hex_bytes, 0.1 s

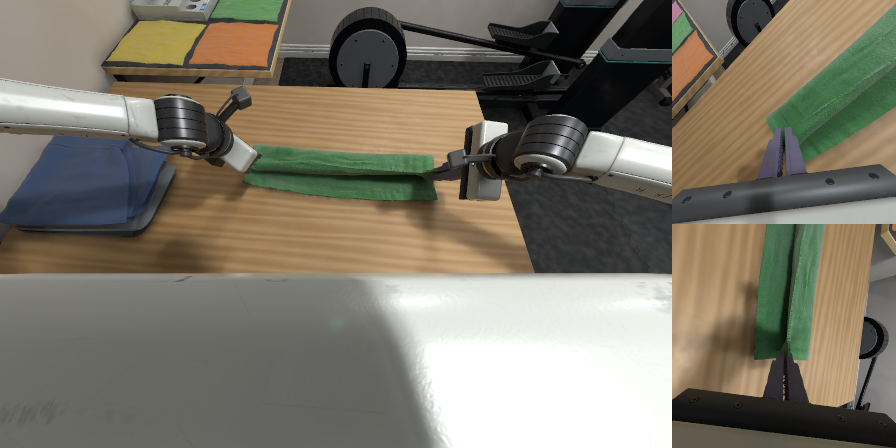R 237 461 364, -13 85 50, 8 -50 86, 3. L -203 462 425, 5 83 56, 79 31 -53, 6. Base. Head 0 63. Camera 1323, 0 89 45, 100 0 0

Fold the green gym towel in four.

7FC7F9804800800800F917FC8057FF7F7806801F1C800800800800800
